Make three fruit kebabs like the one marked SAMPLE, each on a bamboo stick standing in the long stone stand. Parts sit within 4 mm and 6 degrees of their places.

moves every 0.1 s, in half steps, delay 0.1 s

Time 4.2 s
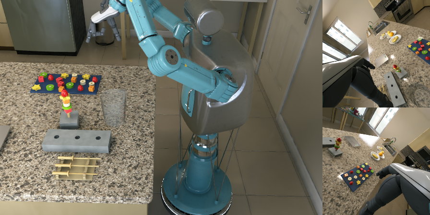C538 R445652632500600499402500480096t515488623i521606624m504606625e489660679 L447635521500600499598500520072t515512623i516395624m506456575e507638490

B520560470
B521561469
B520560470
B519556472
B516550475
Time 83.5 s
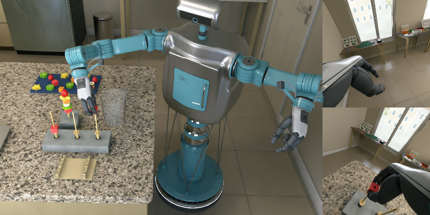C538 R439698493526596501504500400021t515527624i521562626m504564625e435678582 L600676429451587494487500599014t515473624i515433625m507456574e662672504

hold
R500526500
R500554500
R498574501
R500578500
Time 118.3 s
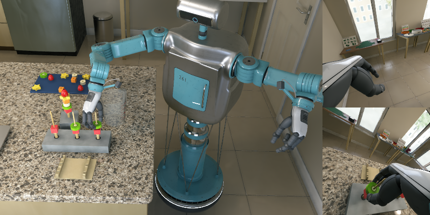C538 R439718494514599493450500413032t516522624i522569625m504569625e432686589 L600676429451587494487500599014t515473624i515433625m507456574e662672504

hold
hold
hold
Rt501503500i500498500m500498500
R500498500t500499500i500499500m500499500
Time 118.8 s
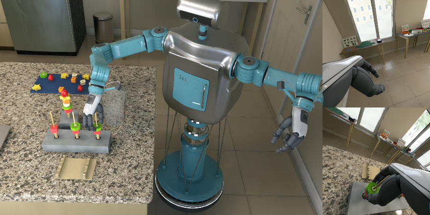C538 R439720494514599493450500413032t516522624i522569625m504569625e432688589 L600676429451587494487500599014t515473624i515433625m507456574e662672504

R500496500i500501500m500501500
R500492500t500499500i500502500m500502500
R500468500t500499500i500503500m500503500e497480499
R500440500t500497500i500503500m500503500e498466494
R500412500t500492500i500509500m500510500e501456491
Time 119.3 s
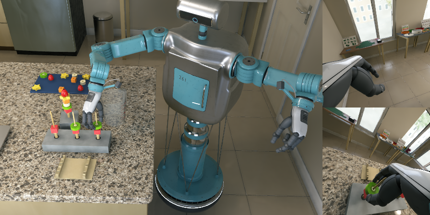C538 R439715494514599492450500413037t516519624i522571625m504571625e432686589 L600676429451587494487500599014t515473624i515433625m507456574e662672504

R498398501t500487500i500514500m500515500e505450485
R492392512500502500500i500513500m500514500e503448492
R482398524500506500500e500450504
R462418547500510500500m501503500
R447440568500516500500i499501500
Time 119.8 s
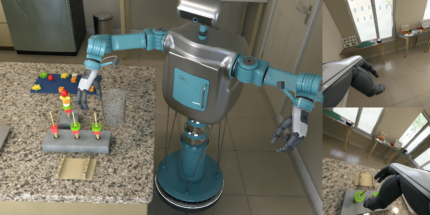C538 R436690497514599492448500415065t516507624i522586625m503587625e433673587 L600676429451587494487500599014t515473624i515433625m507456574e662672504

R436466583500518500500
R433482586500520500500
R431498587502520499500
R431506587502520499500
R431514587500520500500e490508585
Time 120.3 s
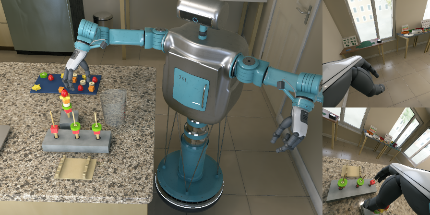C538 R419683519512599490434500425066t516506624i521587625m504587625e428671604 L600676429451587494487500599014t515473624i515433625m507456574e662672504

R433518588500520500500
R433522586500520500500
R433526586502520499500
R432526584502520499500
R434528584500520500500
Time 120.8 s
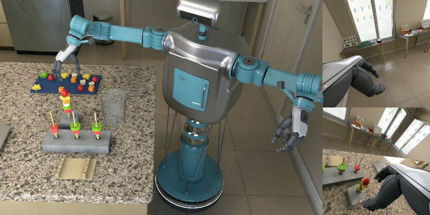C538 R402689542511599488421501438066t516506624i521587625m504587625e427674625 L600676429451587494487500599014t515473624i515433625m507456574e662672504

R436532583500520500500
R436534585501518502500
R434536584501518502500
R434536584500520500500
R436538583500520500500
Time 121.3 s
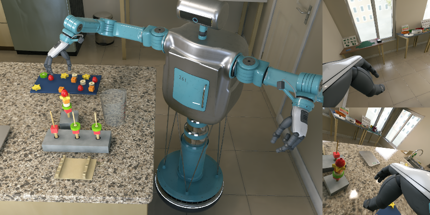C538 R385697564508599486412500453066t516506624i521587625m504587625e431676643 L600676429451587494487500599014t515473624i515433625m507456574e662672504

R438538582500520500500
R437540580500518500500
R435542581500518500500
R436544583503520501500
R438544582503520501500
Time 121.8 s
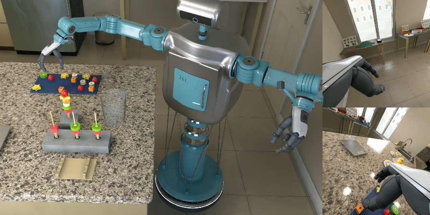C538 R368708586506599485405501468066t516506624i521587625m504587625e436676653 L600676429451587494487500599014t515473624i515433625m507456574e662672504

R439544580500518500500
R437546580498518501500
R437548580501518502500
R438550578501520502500
R439550575500518500500
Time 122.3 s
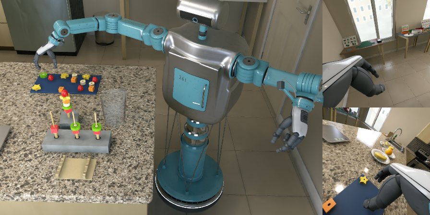C538 R352720607503599484401501485066t516506624i521587625m504587625e437676655 L600676429451587494487500599014t515473624i515433625m507456574e662672504

R441552574500518500500
R448550565501516502500
R458544553501514502500
R476530533
R491516514
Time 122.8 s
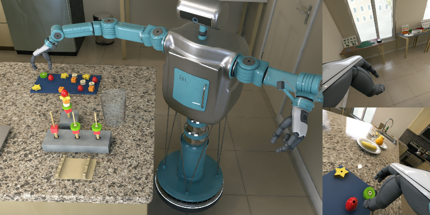C538 R339732624501599483400501499066t516506624i521587625m504587625e434681648 L600676429451587494487500599014t515473624i515433625m507456574e662672504

R497506503
hold
hold
hold
R499510498t500506500i500495500m500495500
R499522496502500499500
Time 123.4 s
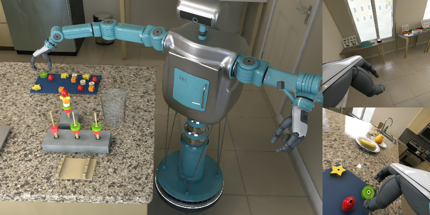C538 R338734625500599484400500499066t516506624i521587625m504587625e433682647 L600676429451587494487500599014t515473624i515433625m507456574e662672504

R499534496i500495500m500495500
R499538498t499505500i500495500m500495500
R500530500t499504500i500495500m500495500
R500520500t500504500i500495500m500495500
Rt500504500i500495500m500495500
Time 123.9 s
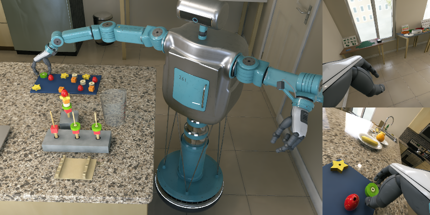C538 R338741624501599484400501499051t515513624i521579625m504580625e432684645 L600676429451587494487500599014t515473624i515433625m507456574e662672504

Rt500504500i500495500m500495500
Rt500504500i500495500m500495500
Rt500504500i500495500m500495500
Rt500504500i500495500m500495500
Rt500504500i500495500m500495500
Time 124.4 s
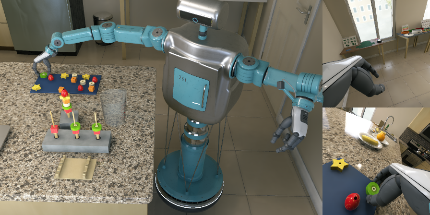C538 R338742624501599485400501499038t515519624i521572625m505572625e432685644 L600676429451587494487500599014t515473624i515433625m507456574e662672504

Rt500499500i501500500m500495500
Rt500501500i500499500m500499500
Rt500505499i500497499
R500486500t500507499
R500462500m500499499
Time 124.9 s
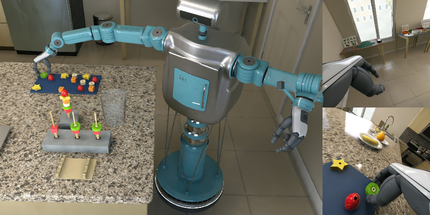C538 R338742624501599485400501499035t515519624i521570625m505569626e432685644 L600676429451587494487500599014t515473624i515433625m507456574e662672504

R506436487t500505500m500498499
R516418464500496500500i500497500
R526416440500494500500
R533424425500492500500
R539436412500490500500t501507499i500495499m500496499
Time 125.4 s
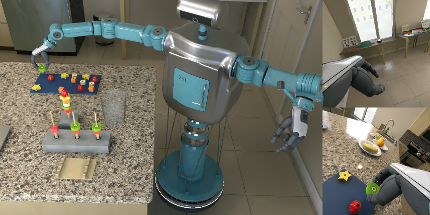C538 R341726617501599485400500497033t515521625i521569626m504569625e434680648 L600676429451587493487500599014t515473624i515433625m507456574e662672504

R541444407500488500500i500494499
R542452404500488500500t501508498
R541456402500488500500
R543460402499488498500
R543462400499488498500t500508499
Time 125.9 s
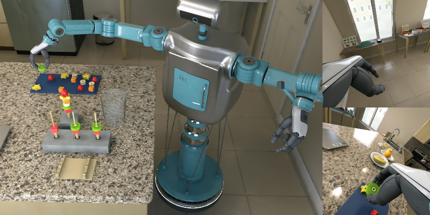C538 R351712593502599485401500487032t515521624i521568626m504568625e432679646 L600676429451587494487500599014t515473624i515433625m507456574e662672504

R543464400500488500500
R544466399498488501500e486496454
R544468399500488500500e489492449
R544470399500488500500
R546472396499488498500
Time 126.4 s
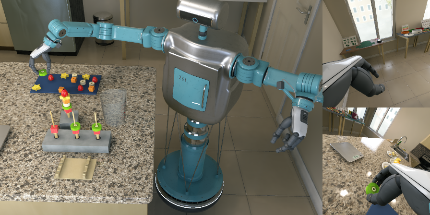C538 R362702567503599485403500477032t515521624i521568626m504568625e428678633 L600676429451587493487500599014t515473624i515433625m507456574e662672504

R546474396499488498500
R544476397500488500500
R544476397500488500500
R546478396500488500500
R546480396498488501500
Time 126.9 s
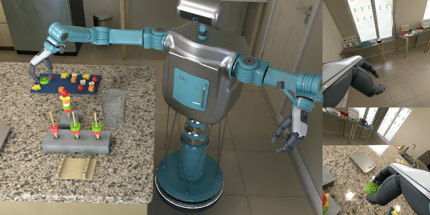C538 R374695540506599486406501466032t515521624i521568626m504568625e427677614 L600676429451587493487500599014t515473624i515433625m507456574e662672504

R546484396498488501500e513482418
R546486396500488500500e520476419
R547490396500488500500
R547494394500488500500
R543502400499490503500
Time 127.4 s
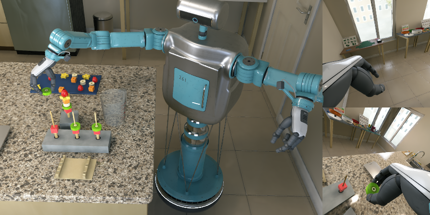C538 R386691512508599486410501456032t515521624i521568626m504568625e431672592 L600676429451587494487500599014t515473624i515433625m507456574e662672504

R538514415499492503500
R527520438500494500500
R514518469500496500500
R503510490
R500506500
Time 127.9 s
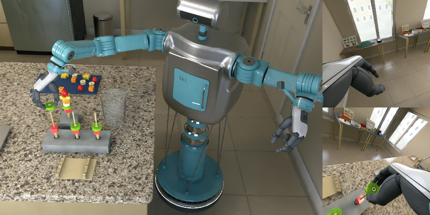C538 R394694493508599487413501450032t515521624i521568626m504568625e439670575 L600676429451587494487500599014t515473624i515433625m507456574e662672504

R500502500
hold
hold
hold
R498510501
R497518499497500499500
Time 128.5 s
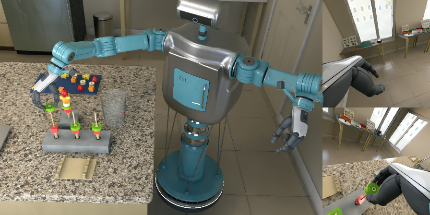C538 R394695493508599487413500450032t515521624i521568626m504568625e439671576 L600676429451587494487500599014t515473624i515433625m507456574e662672504

R497520499
R498514501
R500508500
hold
R500500500
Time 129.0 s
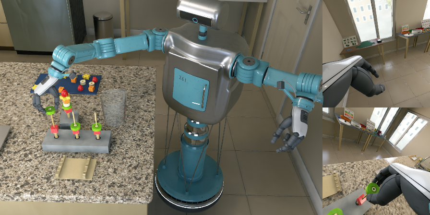C538 R394699493508599486413500450032t515521624i521568626m504568625e438673577 L600676429451587494487500599014t515473624i515433625m507456574e662672504

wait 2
R500530500
R500560500
R498582501
R500582500
R500568500e495530510
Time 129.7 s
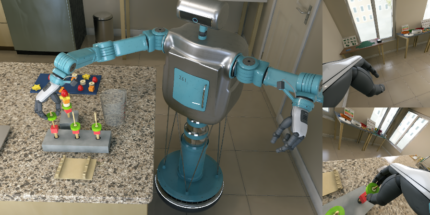C538 R393709493508599486413500450032t515521624i521568626m504568625e437679578 L600676429451587494487500599014t515473624i515433625m507456574e662672504

R500546500
R500522500
hold
R500500500
hold
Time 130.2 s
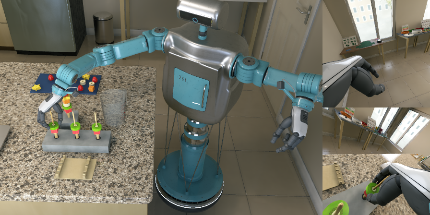C538 R393720493508599486413500450032t515521624i521568626m504568625e436684580 L600676429451587494487500599014t515473624i515433625m507456574e662672504

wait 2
Rt500504500i500497500m500499500
R500498500t500499500i500499500m500499500
Ri500501500m500501500
R500492500t500499500i500502500m500502500
R500466500t500499500i500503500m500503500
R500436500t500498500i500503500m500503500
R502410499t500493500i500510500m500509500
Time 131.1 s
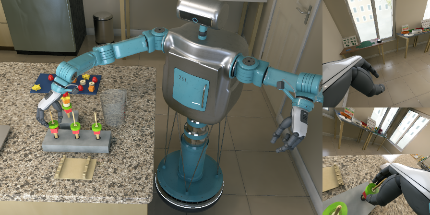C538 R393715493508599486413500450036t515519625i522570626m504570626e436683580 L600676429451587494487500599014t515473624i515433625m507456574e662672504

R501396504t500492500i500511500m500511500
R501398525502498499500t500494500
R501414553502496499500t500498500
R500438584500494500500e461484577
R500460605500494500500
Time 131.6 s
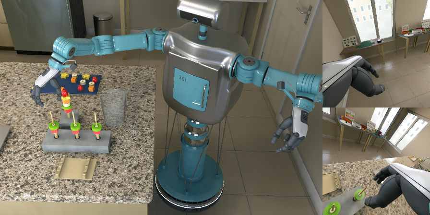C538 R394691500509599486414500448055t515512625i522582626m504582626e436672581 L600676429451587494487500599014t515473624i515433625m507456574e662672504

R502480615502492499500
R504492616502492499500
R504502616502492499500
R503508617502492499500
R502514615502492499500
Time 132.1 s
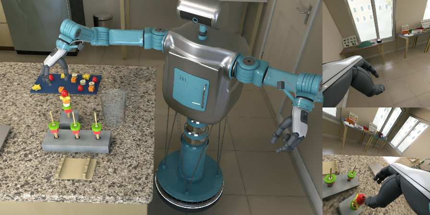C538 R395687530508599487418500443055t515512625i522582626m504582626e427675609 L600676429451587494487500599014t515473624i515433625m507456574e662672504

R502518615501492497500
R504524614501492497500
R503528613502492499500
R502532611500492500500
R502534611500494500500
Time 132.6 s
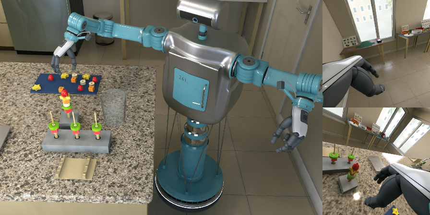C538 R396693560509599488422500437055t515512625i522582626m504582626e430677640 L600676429451587494487500599014t515473624i515433625m507456574e662672504

R502540609502494499500
R503544606502492499500e566476599
R504552604499492498500e571482588
R502556600499494498500e570484576
R501564596502494499500
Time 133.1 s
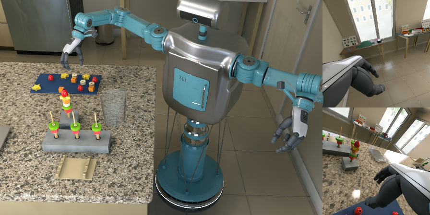C538 R397704588510599489426500432055t515512625i522582626m504582626e447672667 L600676429451587494487500599014t515473624i515433625m507456574e662672504

R500574588502494499500
R502586577
R501590564500496500500
R501584542
R501570523
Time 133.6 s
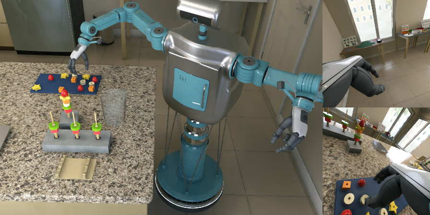C538 R398725608511599489429500429055t515512625i522582626m504582626e460669679 L600676429451587494487500599014t515473624i515433625m507456574e662672504

R499546509
R499522503
hold
hold
hold
R502512499t500506500i499495500m500495500
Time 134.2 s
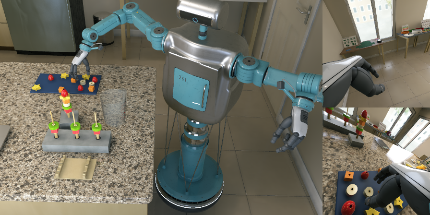C538 R398733610511599490430500429055t515512625i522582626m504582626e461670679 L600676429451587494487500599014t515473624i515433625m507456574e662672504

R501524497503500501500
R499534498t500506500i500495500m500495500
R499536498t500504500i500494500m500494500e492510495
R500530500t500504500i500493500m500494500
R500518500t500505500i500493500m500494500
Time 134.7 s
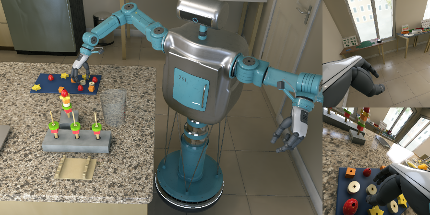C538 R398740609510599491430501429043t515518625i521576626m504576626e459671678 L600676429451587494487500599014t515473624i515433625m507456574e662672504

R500508500t500505500i500493500m500494500
Rt500505500i500493500m500494500
Rt500505500i500493500m500494500
Rt500506500i500493500m500494500
Rt500506499i500492499m500494499
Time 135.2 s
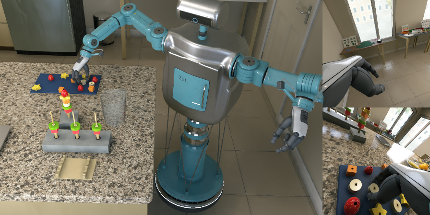C538 R398742609510599491430500429026t515525625i521565626m504566626e459671678 L600676429451587494487500599014t515473624i515433625m507456574e662672504

Rt500502499i500497499m500499499
Rt500507498i500495498m500499499
Rt501510498i500495498m500499499
hold
Rm500498499
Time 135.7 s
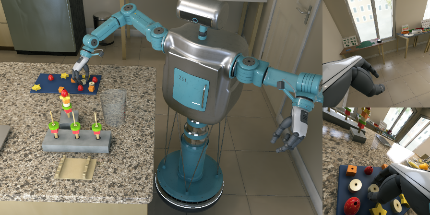C538 R398742609510599491430501429022t515526625i521562626m504564625e459671678 L600676429451587494487500599014t515473624i515433625m507456574e662672504

Rt501508498
R500486500
R500464500
R503438490
R505418470500498500500
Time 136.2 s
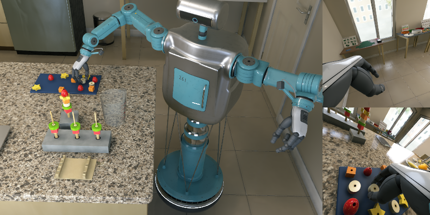C538 R398739609510599491430500429021t515527624i522562626m504564625e460671679 L600676429451587494487500599014t515473624i515433625m507456574e662672504

R510412449500496500500
R512418431500494500500
R514426420500494500500
R515434411499494498500
R516440408499494498500
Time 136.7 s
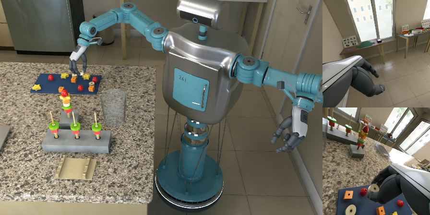C538 R400718596510599491432500427021t515527624i522562626m504564625e455669675 L600676429451587493487500599014t515473624i515433625m507456574e662672504

R515444406500494500500
R516448404498494501500
R517450401498494501500
R517454401500494500500
R517456399500494500500
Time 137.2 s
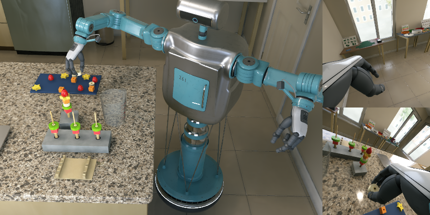C538 R404703571511599491436500423021t515527624i522562626m504564625e440674659 L600676429451587493487500599014t515473624i515433625m507456574e662672504

R518460398500492500500e453512396
R518462397498492501500e463502394
R518464397498494501500e472496395
R520468396500494500500
R519472394501492502500
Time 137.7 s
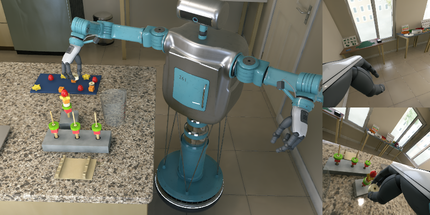C538 R408693544512599492441500419021t515527624i522562626m504564625e428677632 L600676429451587493487500599014t515473624i515433625m507456574e662672504

R519476394500492500500
R519480394498494501500
R518484392498494501500
R520492391499494503500
R520504391499492503500
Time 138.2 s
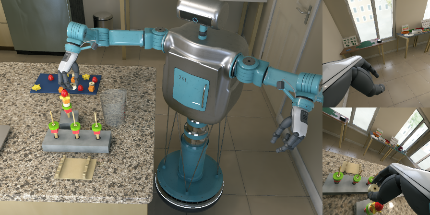C538 R413687516512599493446501416021t515527624i522562626m504564625e428674603 L600676429451587493487500599014t515473624i515433625m507456574e662672504

R516522404498494501500
R512542427500496500500t502507498i499494498
R506546455e513510472
R503530480498498501500
R500512496
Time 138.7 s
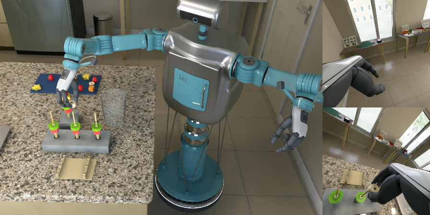C538 R417693494512599495450501413021t516527624i521562626m504564625e434673584 L600676429451587494487500599014t515473624i515433625m507456574e662672504

R500506500
hold
hold
hold
hold
R500508500
